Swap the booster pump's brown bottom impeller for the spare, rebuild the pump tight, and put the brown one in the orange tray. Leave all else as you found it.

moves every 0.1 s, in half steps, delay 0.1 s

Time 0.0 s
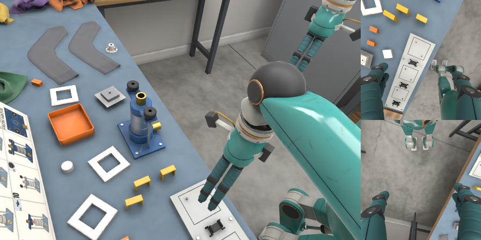C548 R591589390500600500435499424126t500425646i512574647m488574647e641551442 L539610317499600500565500576126t500575645i512426647m488426647e569556249

hold
R500496500e494506503 L500496500
R500484500e481510505 L500484500e487502494
R502468498e477506505 L500468500e479498491
R500456498502500502500e478496499 L500456500502500502500e481488491
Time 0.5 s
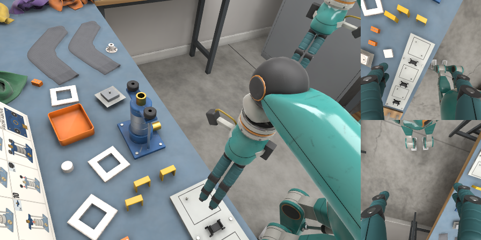C548 R591586390499600500435499424126t500425646i512574647m488574647e640552442 L539607317499600500565500576126t500575645i512426647m488426647e568556248

R500446498e480486495 L502448500e483482494
R502450498e487478494 L502450500e482478496
R502454500e493472495 L500454498e484476498
R500458500e497470494 L500458500e484476498
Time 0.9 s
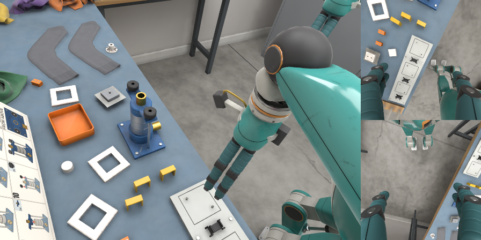C548 R591575390499600500435499424126t500425646i512574647m488574647e636549442 L539596317498600501565500576126t500575645i512426647m488426647e564552247

R500460498e497470494 L500460500e484478498
R500460498502500500500e499470492 L502460500e484480498
R500460498e501470492 L502462500e486480498
R500464500e503472494 L500464498e494472497
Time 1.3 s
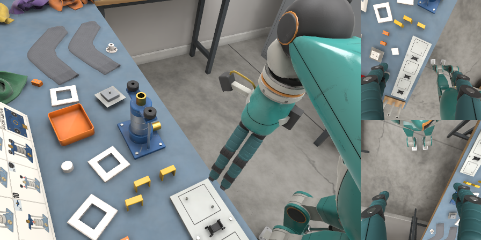C548 R591566390498600501435500424126t500425646i512574647m488574647e635542440 L539587317498600501565500576126t500575645i512426647m488426647e560547247

R500466500e505472495 L498464498e511452495
R500466500e507472493 L500466500e525432497
R500470502e509472493 L500470500e532420502
R497482504498500500500e513474496 L498482502e531416506
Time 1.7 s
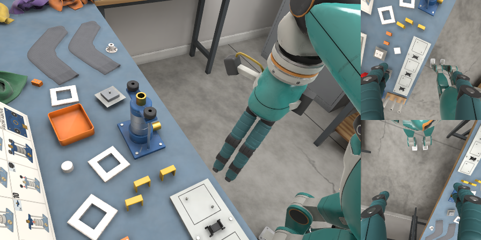C548 R592558390499600501435500424126t500425646i512574647m488574647e636536438 L539579317499600501565500576126t500575645i512426647m488426647e562537246

R495498503496500497500e508490499 L495498503498500498500e519444509
R495506503
hold
L500496500
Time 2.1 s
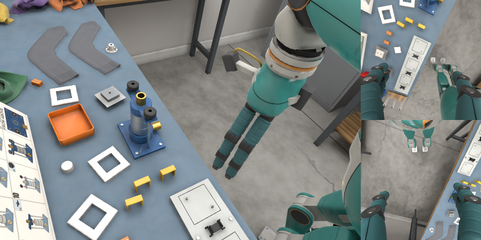C548 R591558391500600499435499424126t500425646i512574647m488574647e638534438 L539579317500600499565500576126t500575645i512426647m488426647e567524248

hold
hold
B501499502
B505496506
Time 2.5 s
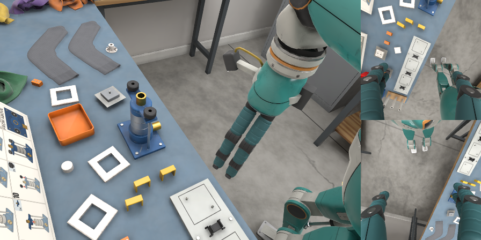C548 R591557390500600499435499424126t500425646i512574647m488574647e638533438 L539578317500600500565500576126t500575645i512426647m488426647e566525248

B509493512
B512489518
B516486523
B520484527
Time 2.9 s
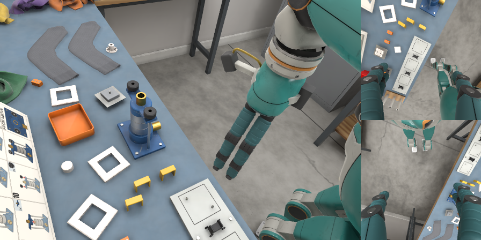C548 R587557393500600499438499421126t500425646i512574647m488574647e633533441 L539578317500600500561500579126t500575645i512426647m488426647e568525249

B523481532
B527478537
B530476542
B533474546
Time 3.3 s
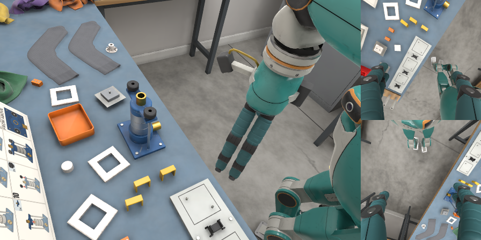C548 R579557398500600499447499415126t500425646i512574647m488574647e620533450 L538578318500600500553500585126t500575645i512426647m488426647e574525253

B536472549
R498500500 B538470552
B540469555
B542467558
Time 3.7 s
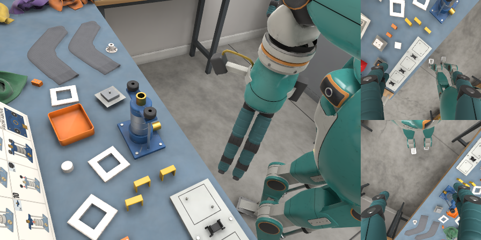C548 R564557404500600499461499408126t500425646i512574647m488574647e598533462 L536578319500600500539500592126t500575645i512426647m488426647e582525260

B544466560
B546465562
B547464563
B547464564
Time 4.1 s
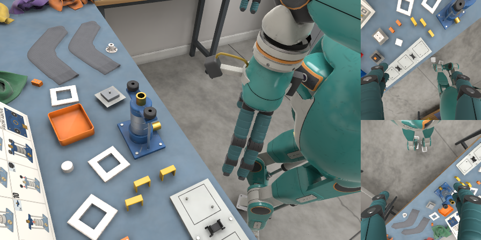C548 R546557409500600499478499402126t500425646i512574647m488574647e569533471 L535578320500600500521500598126t500575645i512426647m488426647e590525270

B547464564
B547464564
B547465564
B545465562
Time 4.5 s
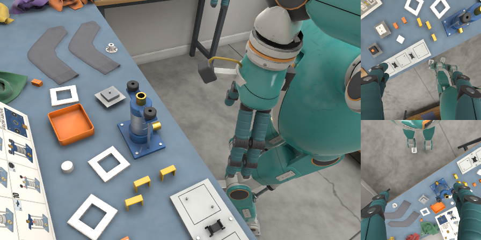C548 R526557410500600499498499400126t500425646i512574647m488574647e537533476 L532578320500600500502500600126t500575645i512426647m488426647e597525282

B544465561
B543467559
B542468557
B540469554
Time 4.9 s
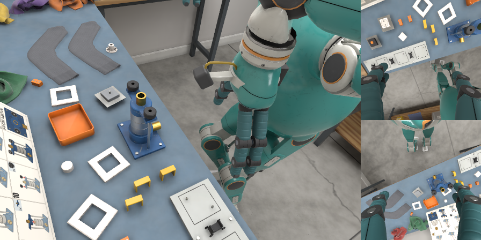C548 R508557407500600499516499401126t500425646i512574647m488574647e506533474 L531578320500600500483500599126t500575645i512426647m488426647e601525295

B537471551
B534473547
B531475543
B528477539
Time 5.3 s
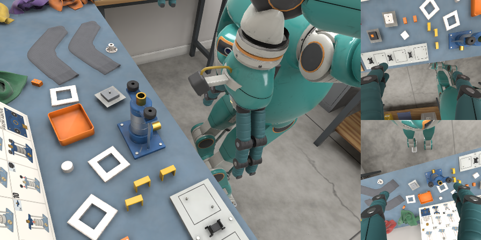C548 R493557402500600499531499405126t500425646i512574647m488574647e480533467 L529578320500600500469500595126t500575645i512426647m488426647e602525306

B524480534
B521483529
B518486525
B514488520
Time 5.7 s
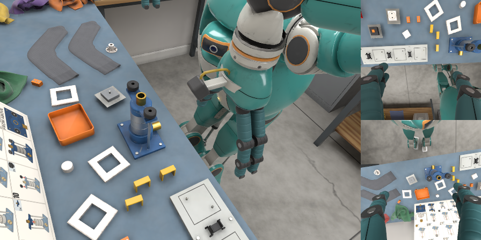C548 R484557398500600499541499409126t500425646i512574647m488574647e463533461 L528578320500600500459500591126t500575645i512426647m488426647e602525313

B510491515
B507495509
B503498504
hold
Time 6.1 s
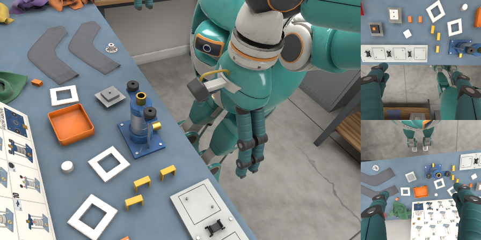C548 R481557396501600499544499410126t500425646i512574647m488574647e456533457 L527578319500600500456500590126t500575645i512426647m488426647e602525317

hold
hold
hold
hold
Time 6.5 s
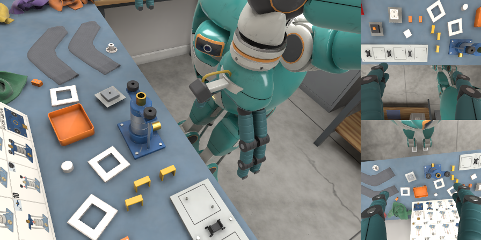C548 R481557396500600499544499410126t500425646i512574647m488574647e456533457 L528578319500600500456500590126t500575645i512426647m488426647e602525317

hold
hold
R500508498500510500500t500503500i500497500m500497500e503488505 L505504497500508500500t500497500i500503500m500503500
R501516496502522500500t500512500i500489500m500489500e504482513 L507510493500518500500t500488500i500512500m500512500
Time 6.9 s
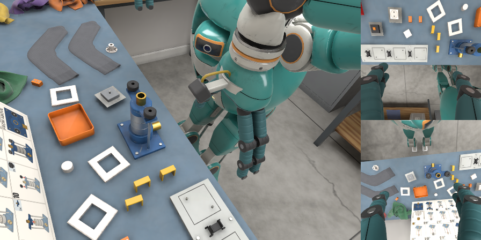C548 R481557396500600499543499410126t500425646i512574647m488574647e456533457 L528578319500600500456500590126t500575645i512426647m488426647e602525317

R501522494502530500500i500488500m500488500e508472517 L511516491502526500500t500488500i500512500m500512500
R501528492500534500500t500510499i500489499m500489499e509466523 L516520488502532500500t500490500i500511500m500511500
R501538490500536500500t500507499i500490499m500490499e505476519 L520524485500534500500t500493500i500511500m500511500
R501544490500538500500t500506500i500489500m500489500e501494506 L522528485498534500500t500494500i500511500m500511500e499612449
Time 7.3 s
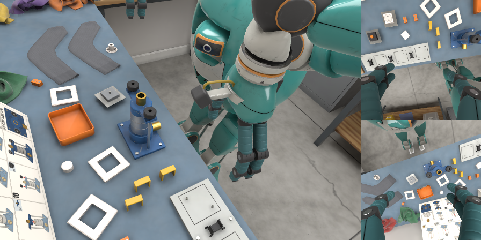C548 R481563394500600500521500402105t500438646i512560647m488560647e458527461 L531582317500600500476499597105t500562646i512440647m488440647e604533312

R502548486500536500500t500506500i500488500m500488500 L523532481500534500500t500494500i500511500m500511500
R500554486500536500500t500506500i500487500m500487500 L527536480500532498500t500494500i500511500m500511500e504606472
R502560484500538500500t500507500i500488500m500488500 L527534480500532498500t500493500i500511500m500511500e512574490
R502558484498538500500t500508500i500488500m500488500 L525528481498534500500t500492500i500511500m500511500e518544503
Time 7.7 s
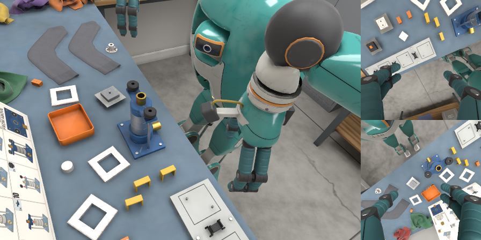C548 R481574391500600501493501400084t500445645i512546646m488546646e457528461 L536589312500600500501500600085t500555646i512453647m488453647e604558303

R502560486498536500500t500509500i500488500m500488500 L522526485498534500500t500492500i500511500m500511500e520530503
R502558486500536500500t500509500i500488500m500488500 L518522488500532500500t500491500i500512500m500512500e520518505
R502560484500536500500t500509500i500494500m500494500e492528483 L514518490500528498500t500491500i500512500m500512500e517508506
R502556484500536500500t500509500i500495500m500495500e490534482 L509512491500522500500t500491500i500512500m500512500e515498506
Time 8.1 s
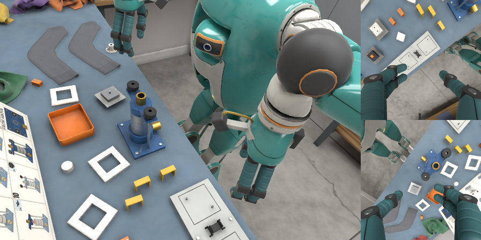C548 R482587388500600500465500406061t500455646i512533647m488533647e456532458 L541595309500600500526500597062t500545646i512466647m488466647e608566303

R502552488500538500500t500512500i500496500m500496500 L507508495t500490500i500506500m500506500e511496506
R502542488500538502500t500512500 L505502497t500489500i500506500m500506500e506496503
R501538490500536500500t500508499i500493499m500493499 L502502498500500500500t500488500e504496503
R499532490498536500500t500502500i500499500m500499500 Lt500496499i500504499m500504499
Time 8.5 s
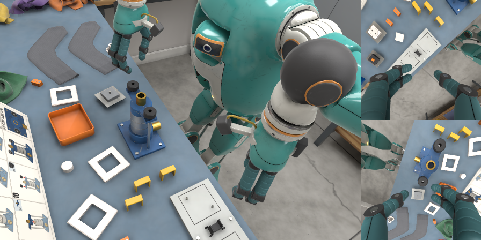C548 R482598385500600500440500420044t500468646i512528647m488528647e455537455 L542596308500600500533500595041t500533646i512475647m488475647e611566304

R499526494500532500500t500507498i500495499m500495499 Lt500486496i500512497m500512497
R501518496500524500500t500501500i500502500m500502500 Lt500496499i500502499m500502499
R501512496500514500500 Lt500486497i500508498m500508498
R500508498 Lt500502501i500494501m500494501
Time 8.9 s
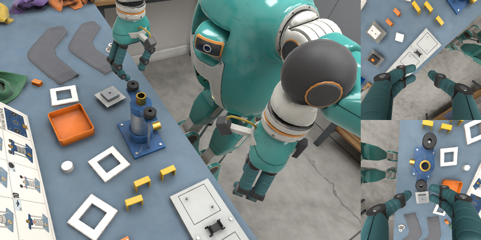C548 R482603383500600500425500434036t500472645i512526646m488526646e455539453 L542596308500600500533500595024t500523644i512482645m488482645e611566304

Lt500502501
hold
Li500497501m500497501
hold
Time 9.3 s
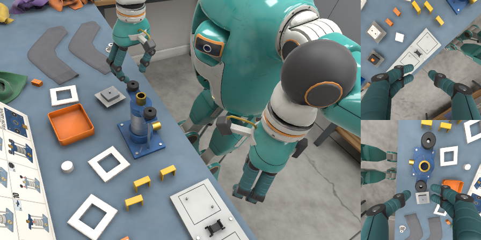C548 R482604383500600500424500435040t500471645i512527646m488527646e455540453 L542596308500600500533500595030t500524645i512477647m488477647e611566304

R500500500
R500508502
R500520502
R499530504
R499534504
R500530502
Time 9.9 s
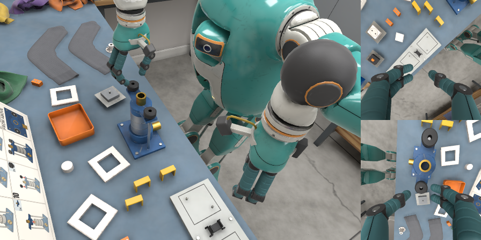C548 R482608384500600500424500435040t500471645i512528646m488528646e454542453 L542596308500600500533500595030t500524645i512476647m488476647e611566304

R502526500t500503500i500497500m500497500
R500516500t500510500i500490500m500490500
R500508500t500508498i500494499m500494499
Rt500501500i500499500m500499500
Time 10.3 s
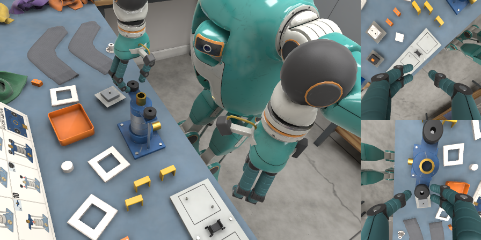C548 R482613384500600500424500435034t500474645i512525646m488525646e454545452 L542596308500600500533500595030t500524645i512476647m488476647e611566304

R500502500t500499500i500501500m500496500
Rt500512497i500490498m500491498
R500500500t500525490i500480494m500481494
R500500500500492500500t500527488i500479492m500480492
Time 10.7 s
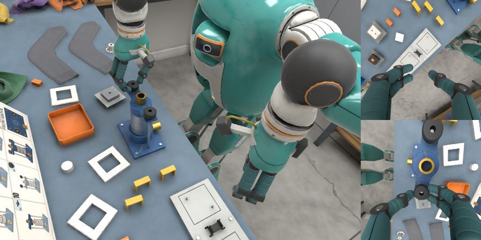C548 R482614384500600500424500435024t500479644i512521646m488520646e454545452 L542596308500600500533500595030t500524645i512476647m488476647e611566304

R500500500500456500500t500522491i500483494m500484494
R500498500500420500500i500482494m500483494e495510503
R500498500500402498500
R500498500500398498500t500522490e496512501
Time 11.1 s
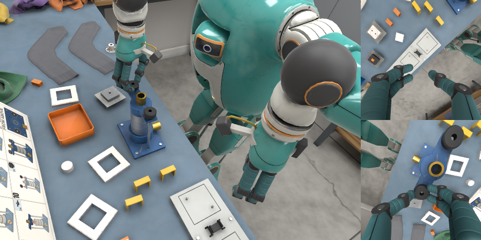C548 R482614384500600500456500410022t500481644i512521646m488519646e453546452 L542596308500600500533500595030t500524645i512476647m488476647e611566304

R500500500498396500500
R500500502498396500500t500525488i500478492m500480492
R500498502500398500500t500528486i500476490m500477490e498510500
R502500500502398500500t500530484i500473489m500475489
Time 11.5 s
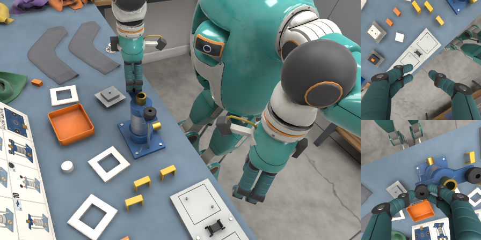C548 R481614384500600499532499405022t500481644i512521646m488519646e452550453 L542596308500600500533500595030t500524645i512476647m488476647e611566304

R502500500500398500500
R502498502500396500500e498510500
R502500502500396500500
R502500502502398500500
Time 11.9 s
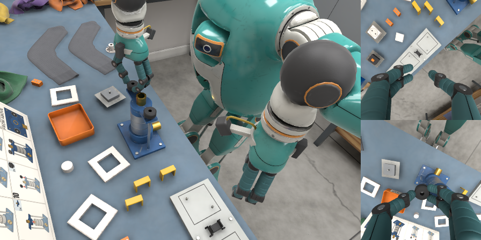C548 R481614383500600500589500454022t500481644i512520646m488519646e452552453 L542596308500600500533500595030t500524645i512476647m488476647e611566304

R501498504502398500500e500508498
R499500504502396500500
R499500504500398500500
R499500504500398500500e498508502
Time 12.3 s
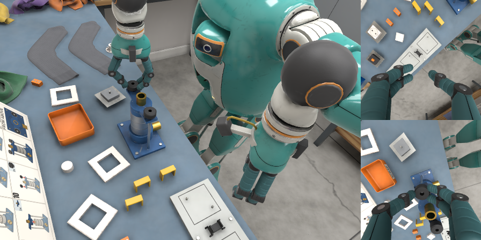C548 R481614383500600500596500530022t500481644i512520646m488519646e452555452 L542596307500600500533500595030t500524645i512476647m488476647e611566304

R499500504502398500500
R499500504502398500500
R497500504500398500500e498506502
R497498504500398500500t500523489i500480492m500481492
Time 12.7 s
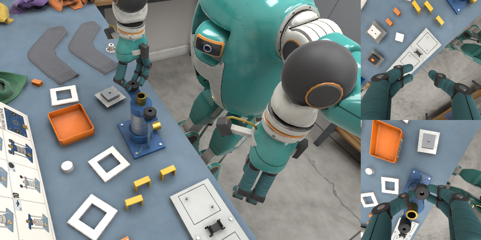C548 R482614383500600500548500588022t500481644i512520646m488519646e451557451 L542596308500600500533500595030t500524645i512476647m488476647e611566304

R497498504500398500500t500508497i500493498m500493498
R497500504502412500500t500499500i500501500m500501500
R495500503502486500500t500498500i500502500m500502500e500496500
R494500501500566502500t500498500i500504500m500504500
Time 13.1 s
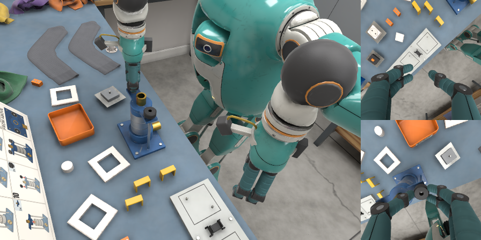C548 R482614383500600500486500599025t500478645i512521646m488520646e451559451 L542596308500600500533500595030t500524645i512476647m488476647e611566304

R496500501500604502500
R498500502500612500500
R498500502500612500500i500501500e502486502
R498500502500610500500
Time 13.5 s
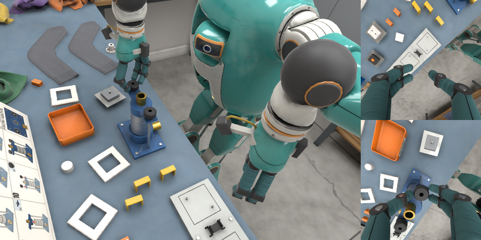C548 R481614383500600500557500582030t500477645i512524646m488523646e451558452 L542596308500600500533500595030t500524645i512476647m488476647e611566304

R500500502500612500500
R500502502500612500500
R500500500500610500500e502484500
R500500500500610500500
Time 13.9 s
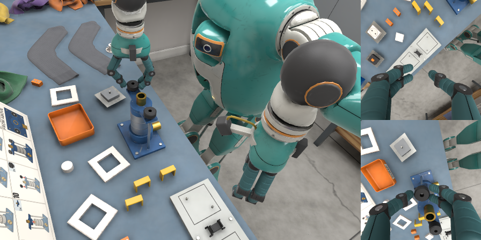C548 R481614384500600500599500512030t500477645i512524646m488523646e451555452 L542596308500600500533500595030t500524645i512476647m488476647e611566304

R502500500500610500500
R502500502502612500500t500499500m500501500
R500500502500612500500t500498500e504484501
R500500500500610500500
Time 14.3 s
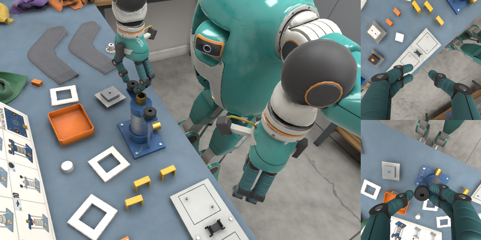C548 R482614384500600500576500435031t500476645i512524646m488524646e452553452 L542596308500600500533500595030t500524645i512476647m488476647e611566304

R500500500500610500500
R502500500500612500500m500501500e502484500
R502498500500612500500i500501500
R500500500500610500500t500499500
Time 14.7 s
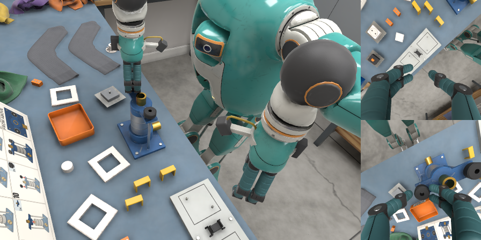C548 R482614384500600500502500400033t500475645i512524646m488525646e452549453 L542596308500600500533500595030t500524645i512476647m488476647e611566304

R500500498500610500500e506480499
R502502500500612500500t500499500
R502500500500612500500t500500501
R500500500500610500500
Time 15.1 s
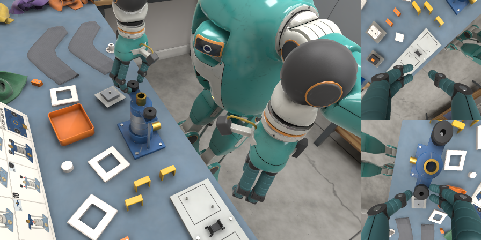C548 R482614384500600500427500431034t500474645i512525646m488525646e453545453 L542596308500600500533500595030t500524645i512476647m488476647e611566304

R500500498502610500500e508478497
R500500498500612500500
R500500500500612502500
R498500500500610500500t500505500i500496500m500497500
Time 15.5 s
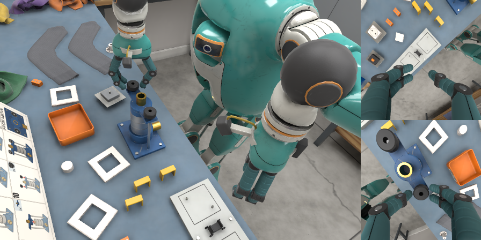C548 R482614384500600500400500508034t500474646i512525646m488525646e455541452 L542596308500600500533500595030t500524645i512476647m488476647e611566304

R500500500500610500500m500496500e510478497
R500500500500604500500t500506500i500496500m500496500
R498500500500564500500t500500499i500496500m500496500
R498502500500524500500t500499499i500496500m500496500
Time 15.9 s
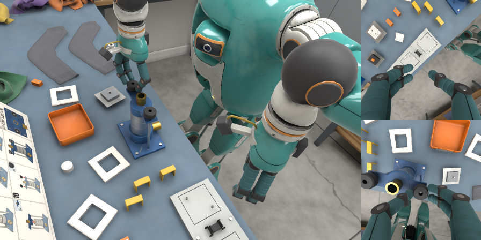C548 R482614384500600499433500575028t500477646i512521646m488521646e457537452 L542596308500600500533500595030t500524645i512476647m488476647e611566304

Rt500514495i500492498m500492498
Rt500526490i500486495m500485495
R500500500502492500500t500526489i500486494m500486494
R498500502502454500500t500527488i500483493m500483493
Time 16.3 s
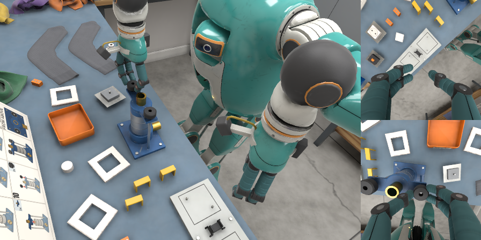C548 R482614383500600499436500577023t500479645i512519646m488518646e457537452 L542596308500600500533500595030t500524645i512476647m488476647e611566304

R498498502500412500500t500529486i500481492m500481492e492516503
R498498502498392500500t500531484i500478491m500479491
R498498502500386500500t500533483i500477490m500478490e491518505
R498498502500386500500t500532483
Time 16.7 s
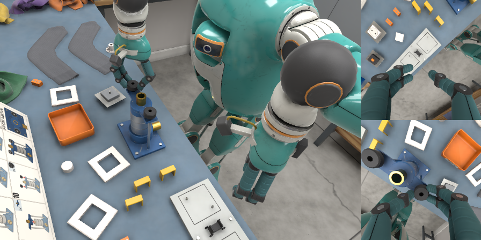C548 R482614384500600500403500524022t500479645i512519646m488518646e455540452 L542596308500600500533500595030t500524645i512476647m488476647e611566304

R496498501500388500500
R496498501500386498500e492518503
R498498500500388500500
R498498500500388500500
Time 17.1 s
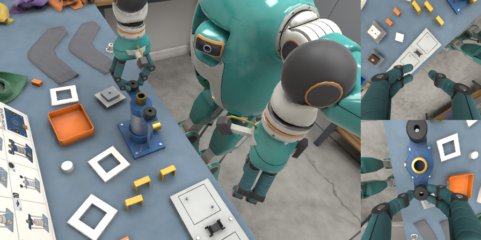C548 R482614384500600500417500444022t500480645i512519646m488518645e454544452 L542596308500600500533500595030t500524645i512476647m488476647e611566304

R498498500500388500500e496516501
R498498500500390498500
R498498500500390498500
R498498500500390500500e498512500
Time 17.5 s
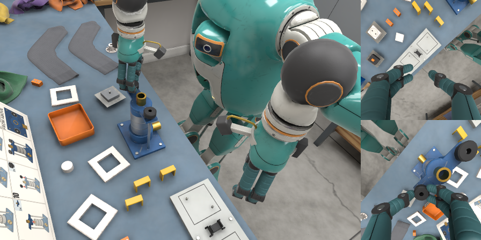C548 R482614384500600500486500401022t500480645i512519646m488518645e453548452 L542596308500600500533500595030t500524645i512476647m488476647e611566304

R500498500500388500500
R500498498500388500500
R500498500500390500500e498510498
R500498500500388500500
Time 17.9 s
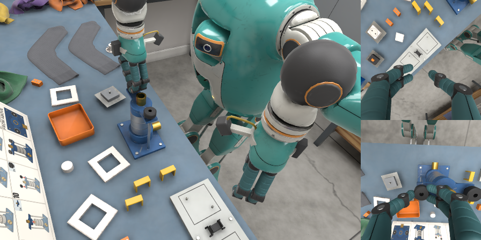C548 R482614384500600500564500424022t500480645i512519646m488518646e452552452 L542596308500600500533500595030t500524645i512476647m488476647e611566304

R500498500500388500500
R502498500500390500500e498508498
R502498500500390500500
R502498500502388500500
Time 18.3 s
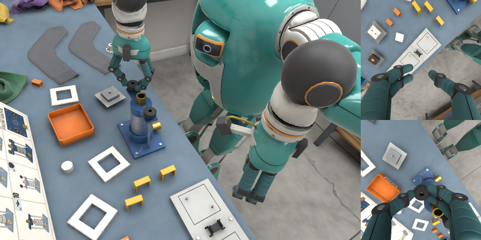C548 R482614383500600500600500496022t500480645i512519646m488518646e451554452 L542596308500600500533500595030t500524645i512476647m488476647e611566304

R502498502500388500500i500476489m500477490e500506498
R502498502500390500500
R500498502500388500500
R500498502500388500500
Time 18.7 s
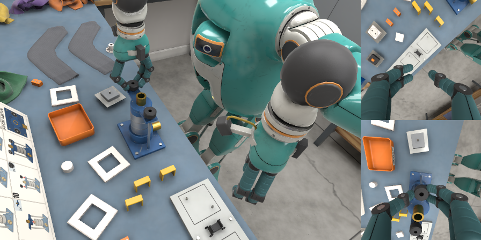C548 R482614383500600500570500571022t500480645i512519646m488518646e451556452 L542596308500600500533500595030t500524645i512476647m488476647e611566304

R500498502500390500500t500525489i500481493m500482493e500504502
R499498504500390500500t500509497i500493498m500494498
R500498502500404500500t500499500i500501500m500501500
R498498502500480500500t500498500i500502500m500502500
